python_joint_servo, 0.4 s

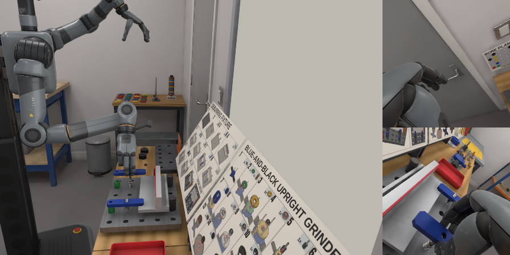R joints -10 12 6 110 -26 -107 92, 355 -477 924, -2 -2 -100, -29 -96 2, 22, tips 17 29 123, 25 67 124, 6 67 124, -14 42 56. L joints 101 57 -54 96 -100 99 -121, 512 32 1384, 0 0 -100, -100 0 0, 96, tips 17 13 122, 29 -106 123, 6 -107 125, -18 -107 121. Torso joints 778. Base. Camera 159 -1385 1412, 41 85 -32, 91 -42 4
right.servo_j([-0.175, 0.209, 0.110, 1.923, -0.454, -1.869, 1.602])
right.gripper.move(0.022)
right.move_thumb(0.017, 0.029, 0.123)
right.move_index(0.025, 0.067, 0.124)
right.move_middle(0.006, 0.067, 0.124)
right.move_ring(-0.014, 0.042, 0.056)
left.servo_j([1.760, 0.994, -0.936, 1.680, -1.751, 1.726, -2.108])
left.gripper.move(0.096)
left.move_thumb(0.017, 0.013, 0.122)
left.move_index(0.029, -0.106, 0.123)
left.move_middle(0.006, -0.107, 0.125)
left.move_ring(-0.018, -0.107, 0.121)
torso.move(0.778)
base.move(0.000, 0.000, 0.000)

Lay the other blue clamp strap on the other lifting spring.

right.servo_j([-0.188, 0.211, 0.101, 1.925, -0.451, -1.851, 1.590])
right.gripper.move(0.007)
right.move_thumb(0.021, 0.060, 0.110)
right.move_index(0.024, 0.051, 0.119)
right.move_middle(0.006, 0.050, 0.117)
right.move_ring(-0.013, 0.042, 0.057)
left.servo_j([1.759, 0.996, -0.936, 1.681, -1.750, 1.726, -2.107])
